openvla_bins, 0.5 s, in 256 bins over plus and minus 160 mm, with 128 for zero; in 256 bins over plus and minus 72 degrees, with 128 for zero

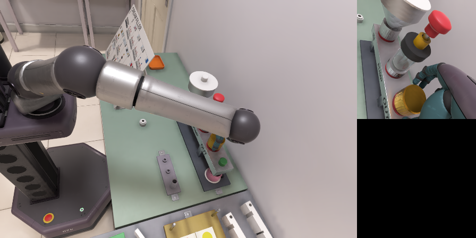R 134 67 677, -19 63 75, 40 -65 65, 63, tips 16 7 124, 24 85 125, 6 85 125, -10 42 58, -22 40 52. Base. Camera 1476, 19 -63 -75

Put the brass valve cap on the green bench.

128 128 129 110 189 201 167 128 131 128 128 126 129 128 127 129 128 126 132 127 129 131 128 128 128
